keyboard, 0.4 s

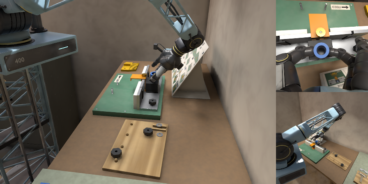R 75 411 1021, -55 78 30, 33 -13 94, 29, tips 0 -29 157, 30 99 175, 0 23 159, -30 99 175. Base. Camera 518, 0 44 90, 100 1 0

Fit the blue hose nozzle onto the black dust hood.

> d1 f7 w4 k6 j2 x15
